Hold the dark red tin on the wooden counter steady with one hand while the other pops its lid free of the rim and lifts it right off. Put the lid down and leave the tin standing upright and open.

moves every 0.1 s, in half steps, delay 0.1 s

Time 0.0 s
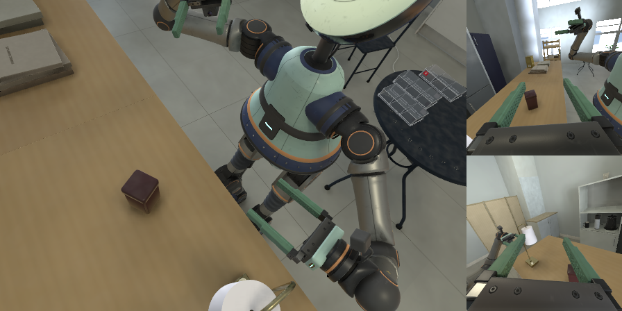C558 R495581370489508401406531513080e465631460 L532612301428507569569501572080e618661284

hold
R494516492506500500500 L500506515499496498500
R485538479517502499500 L502518536496488493500
R476562468527502500500 L489540549495482490500
R469580457531502501500 L470564551493482488500
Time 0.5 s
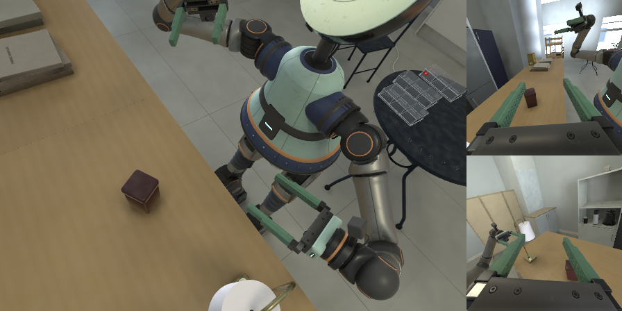C558 R492587368488516402406530516080e465631459 L532615306424510564565500576080e621661285

R463590451534504500500 L449578545493482488500
R459592450534504500500 L438586533493484488500
R461592451534504500500 L435586522495486490500
R462592453534504500500 L433584515495486490500
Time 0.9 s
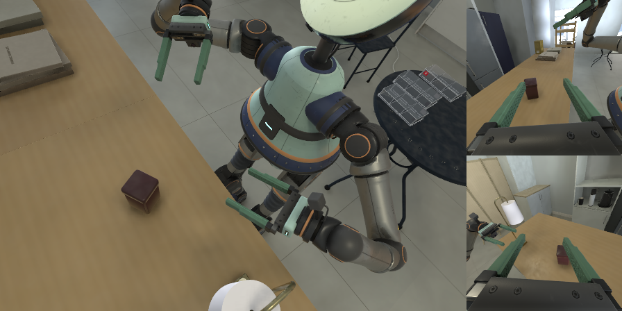C558 R483608356486542411406524526080e464633452 L519634315418521553554499584080e626665288

R464590454532504499500 L430584510493488489500
R464590454532504499500 L428584510493488489500
R464590454534504500500 L427582507495490490500
R463588455534504500500 L426580503495492490500
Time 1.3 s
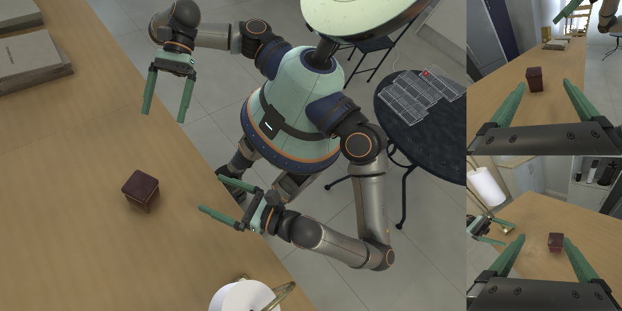C558 R476628346484563424407517534080e463635443 L504652318415529545546499589080e617669288

R463590455534502500500 L424582504495492490500
R465590456532502499500 L424580504494492492500
R468584459532504499500 L427572505494494492500
R474576467534504500500 L434562505494498492500
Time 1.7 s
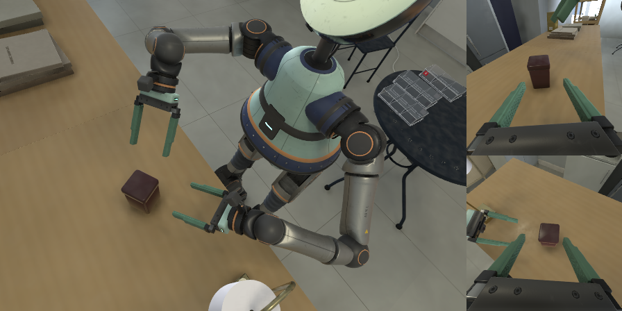C558 R468647337483580442408508539080e464636431 L488668319415536539542499591080e604675291

R480564475531504501500 L445550509496500493500
R487548481525502501500 L460536509495500494500
R493528489516502501500 L475520507
R497510497 L489508503499500498500
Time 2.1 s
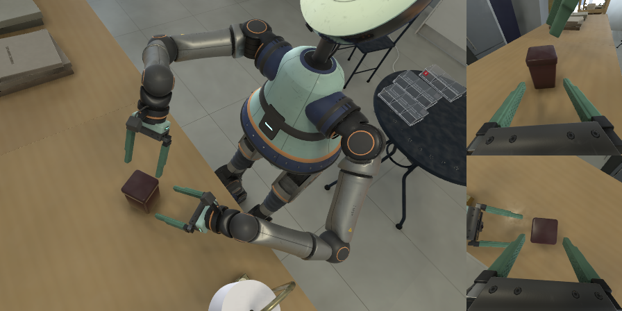C558 R464658333481589459409500542080e466635422 L478676320417540538542500591080e595677294

R500502500
hold
hold
R499506496 L490504505
R497518491 L471508512
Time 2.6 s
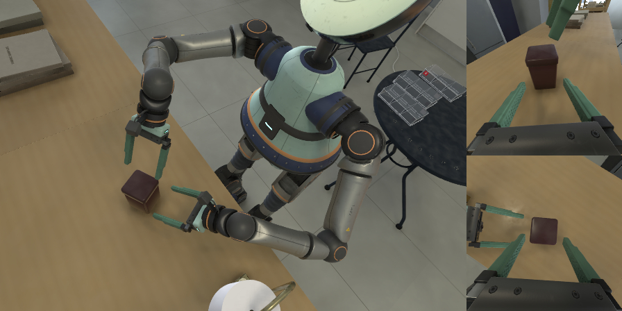C558 R464658332481589459409500542080e466635421 L478676321417541538542500591080e594677294

R496530486 L454516520
R493536483 L442526524500498500500
R493538483 L439530528
R493538483 L442528526
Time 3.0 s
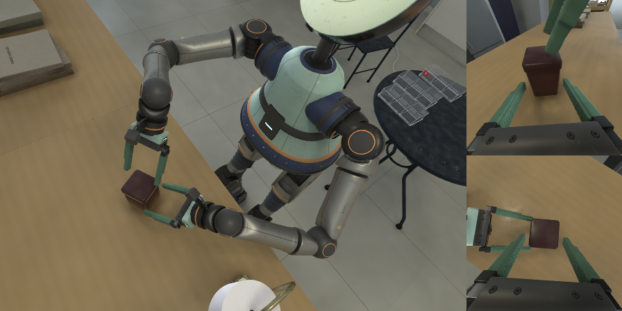C558 R463664329481589459409500542080e467638420 L467681325417541538542500591080e584678299

R494532486 L452522521
R495522488 L466518517
R498516493 L478512512
R499510498 L486506506
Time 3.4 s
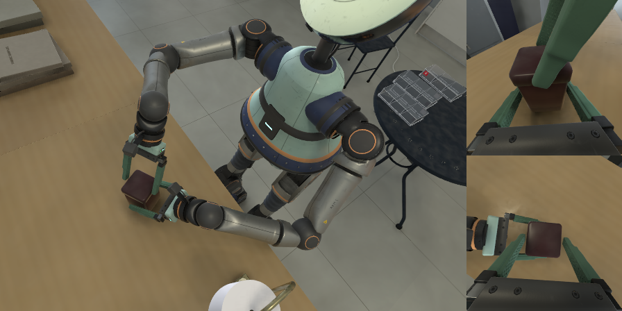C558 R462670326481589459409500542080e468640419 L458685330417541538542500591080e577679303

R498504499
hold
R500500500 L500500500
R500500500500500500460 L500500500500500500460
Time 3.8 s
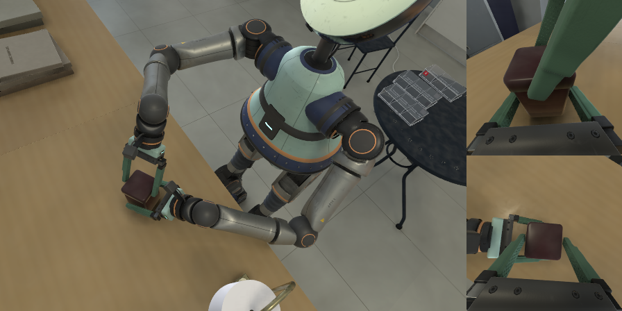C558 R462671326481589459409500542080e468641419 L457686330417541538541500591080e576679303

R500500500500500500460 L500500500500500500460
R500500500500500500460 L500500500500500500460
R500500500500500500460 L500502500500500500460
R500500500500500500490 L500502500500500500490
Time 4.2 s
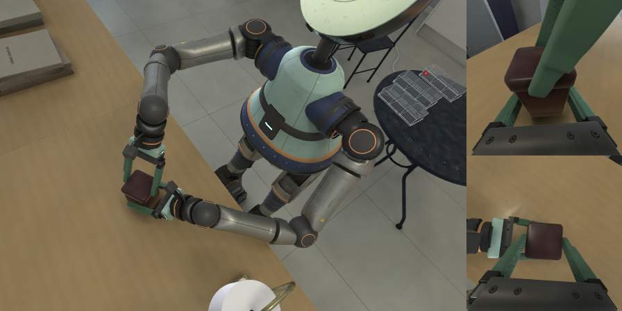C558 R462671326481589459409500542073e468641419 L457686330417541538541500591070e576679303

R500500500500500500490 L500502500500500500490
R500500500501500498490 L500502500500500500490
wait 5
R500498500 L500506500
R500494500 L500510500
R500486500 L500512500
R500476500
R500464500
R500458500 L500510500
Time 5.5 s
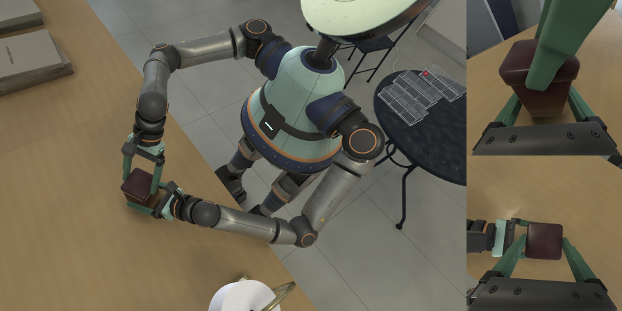C558 R462667326482589459409500542073e468638418 L456686330417541538541500591070e576679303

R500456500 L500506500
R501464498 L500504500
R499480498 L500502500
R498492499
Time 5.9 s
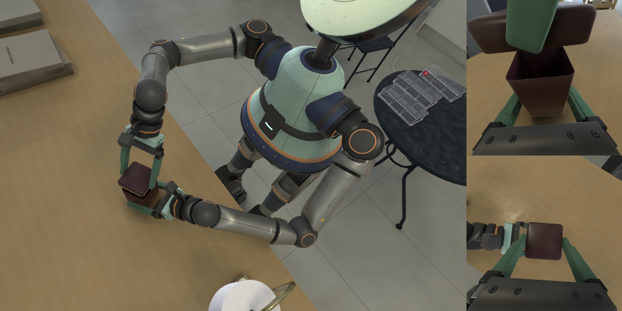C558 R462659326481589459409500542073e468634416 L456686330417541538541500591070e576679303

hold
hold
R485502523
R466502544
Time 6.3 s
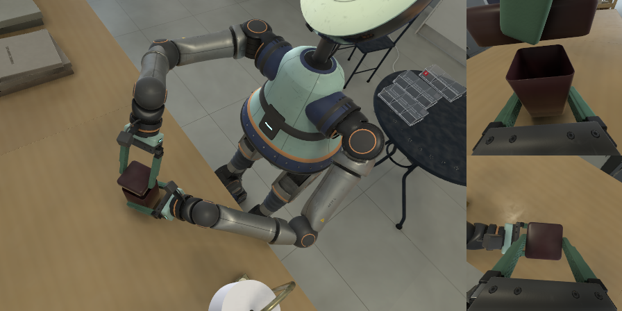C558 R461659328481589459409500542073e468634418 L457686330417541538541500591070e576679303

R451500565
R445502573
R440510580
R443522577
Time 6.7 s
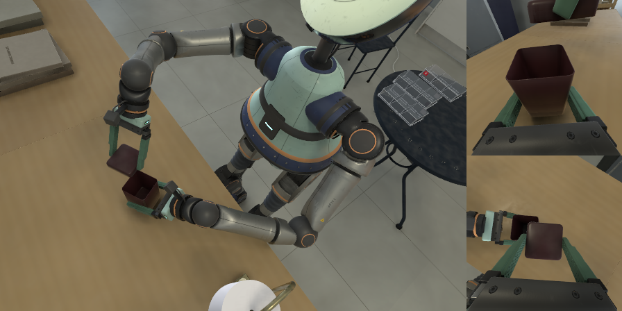C558 R449660343482589459409501542073e464636432 L457686330417541538541500591070e576679303

R451544565499500502500
R462566549
R476584532
R487592517502500501500
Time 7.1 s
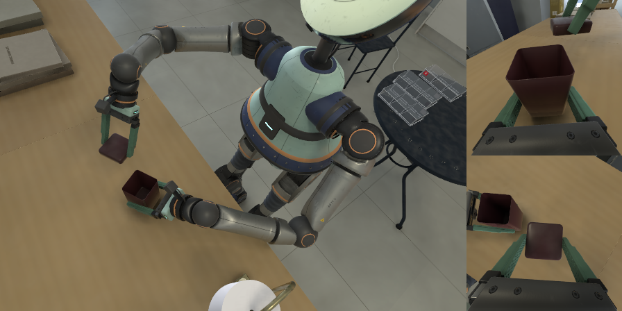C558 R441673354482589459409500541073e464643445 L457686330417541538541500591070e576679303

R494590507
R497580503
R499564502
R500548500
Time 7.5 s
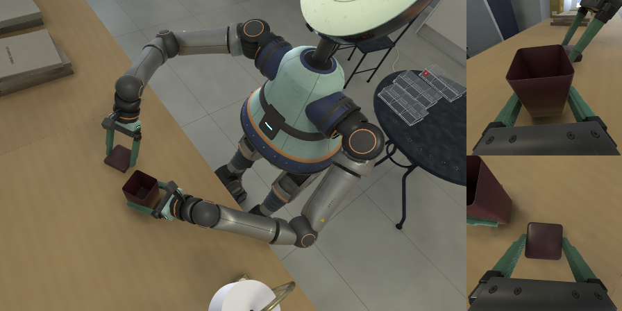C558 R440690355481589459409500541073e466650448 L457686330417541538541500591070e576679303

R500532500
R500520500
hold
hold
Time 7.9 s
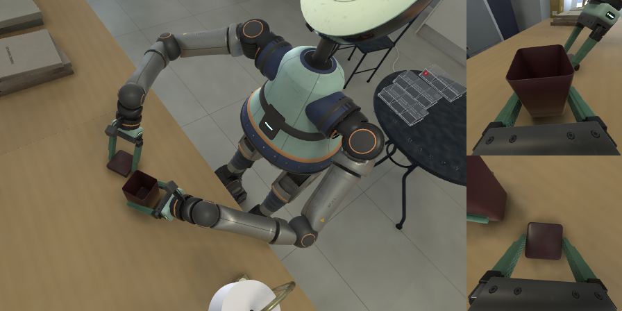C558 R441695355481589459409500541073e467652449 L457686330417541538541500591070e576679303

hold
R500502500500500500510 L500502500500500500510
hold
hold
hold
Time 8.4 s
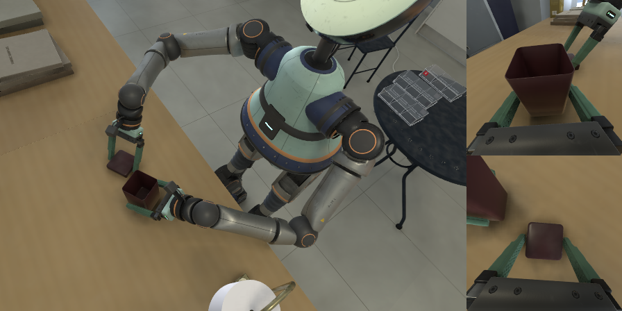C558 R441695355481589459409500541080e467652449 L457686330417541538541500591080e576679303

R498490501 L510492495
R499470502 L529482486
R501442502 L553468476e544502478
R504420507 L573454466
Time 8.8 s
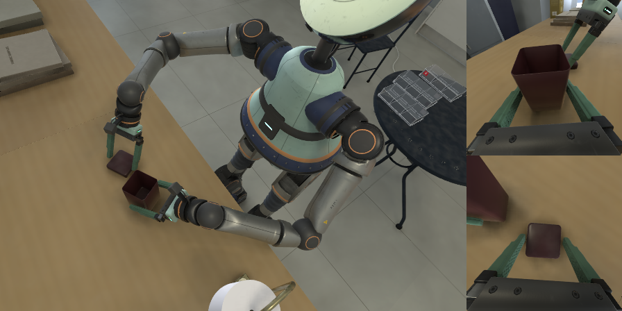C558 R440689356481589459409500542080e466649449 L463682327417541537541500591080e581679300

R509408513 L581442462
R511410518 L577434465
R510418522 L567434470
R508434521 L551442478
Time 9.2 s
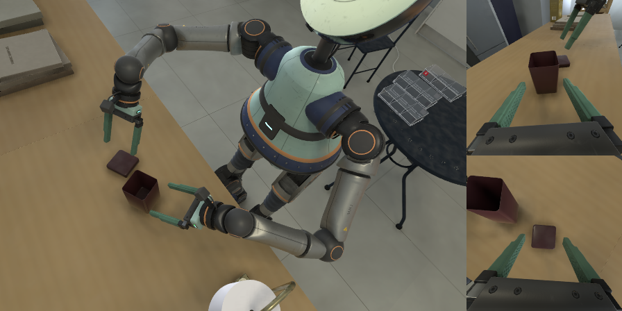C558 R442670359481589459409500542080e464642450 L479670320417541537541501591080e594675292

R506456514 L532458485
R503482505 L514482494
L502496499
R500500500
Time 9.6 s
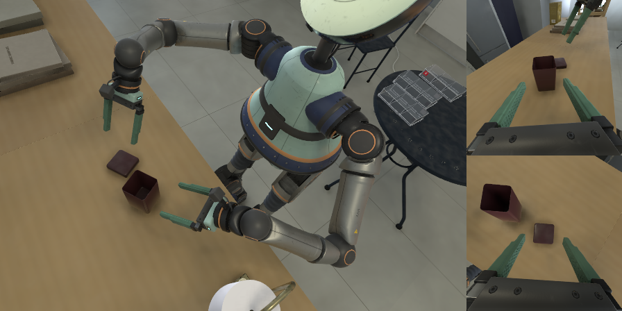C558 R443664361481589459409500542080e464639450 L484664318417541538541500591080e597672290

hold
R500500500
hold
hold
hold
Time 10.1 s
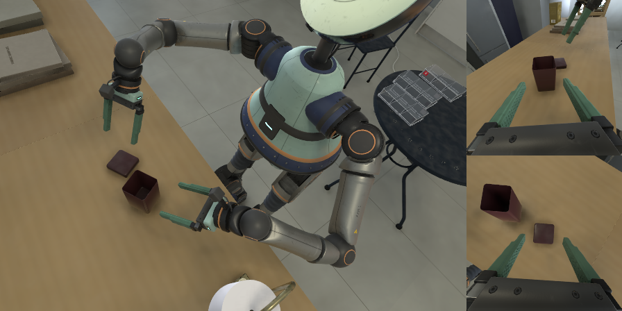C558 R443664361481589459409500542080e464639450 L484664318417541538542500591080e597672290

hold
hold
hold
hold
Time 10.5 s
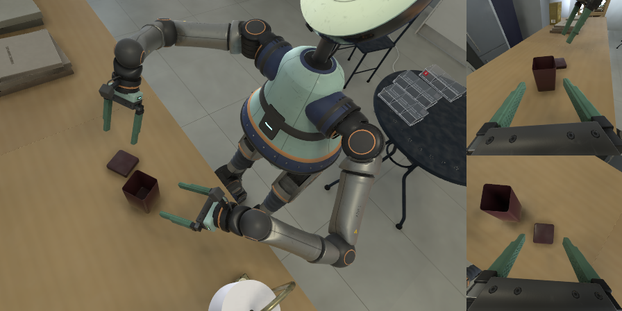C558 R443664361481589459409500542080e464639450 L483664318417541538542500591080e597672290

done
